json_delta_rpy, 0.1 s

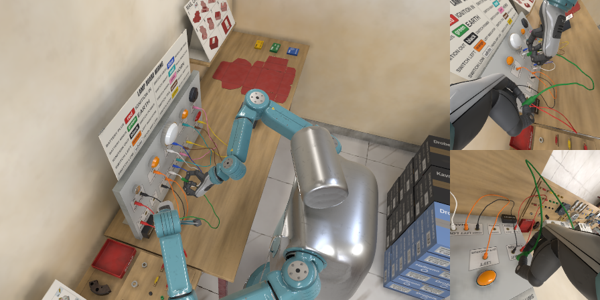R 520 -18 326, 97 -18 -18, 0 71 -71, 1, tips 18 35 106, 18 56 108, 6 45 62. L 496 151 314, 0 0 -100, -64 77 0, 0, tips 18 -36 105, 19 -56 107, 7 -45 63. Base. Camera 160 589 1329, 20 -61 -77, -95 -32 0

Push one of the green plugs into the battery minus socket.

{"right": {"grip": 0.00}, "base": {"forward": 0.7, "left": 5.9, "turn_left": 0.0}}
